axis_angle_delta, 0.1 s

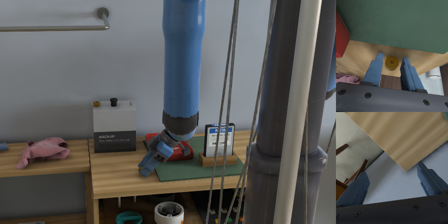R 568 -277 205, 10 -1 -99, 50 87 4, 94. L 384 279 19, -2 61 -79, -100 -3 0, 36. Base. Camera -1076 430 813, 92 -14 -37, -14 -99 3

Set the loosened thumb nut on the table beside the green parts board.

right position: 0.0 0.0 0.0
left position: 0.0 0.1 -0.1; gripper: 1.2
base: 0.0 0.0 0.0
